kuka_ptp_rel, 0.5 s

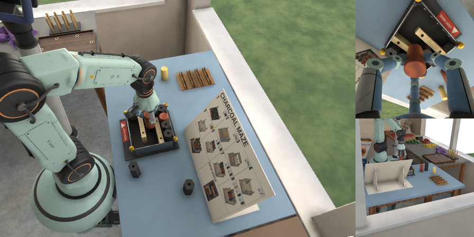R joints -30 -12 130 -6 54 -67, 250 143 184, 1 0 -100, -19 98 0, 36, tips 0 -26 146, 23 13 146, -23 13 146. Torso joints 238. Base. Camera 231 -367 932, 14 53 -84, 97 -24 1

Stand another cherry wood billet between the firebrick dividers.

PTP_REL {A1 -0.06, A2 -0.14, A3 0.99, A4 -0.08, A5 -0.89, A6 0.17}
GRIP(20.7)
